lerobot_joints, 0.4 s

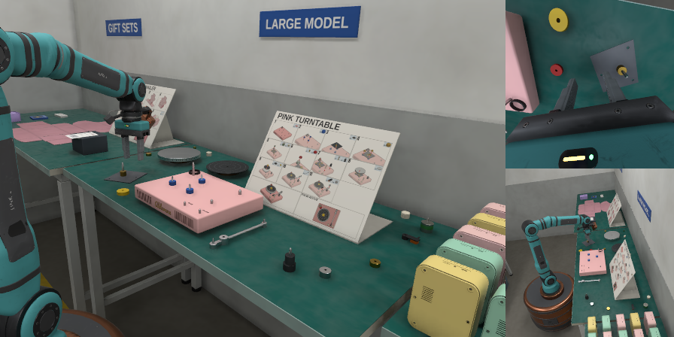R joints -75 -6 113 -1 76 10, 200 498 95, 0 -5 -100, -91 41 -3, 48. Base. Camera 579 -756 460, 2 95 -30, 100 -1 3
{"j1.pos": -74.9, "j2.pos": -5.5, "j3.pos": 112.5, "j4.pos": -1.1, "j5.pos": 75.7, "j6.pos": 9.7, "grip.pos": 44, "forward.pos": 0.0, "left.pos": 0.0, "turn_left.pos": 0.0}

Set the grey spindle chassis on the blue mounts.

{"j1.pos": -81.1, "j2.pos": -2.6, "j3.pos": 111.0, "j4.pos": -0.1, "j5.pos": 71.7, "j6.pos": 27.7, "grip.pos": 44, "forward.pos": 0.1, "left.pos": 0.1, "turn_left.pos": 0.0}
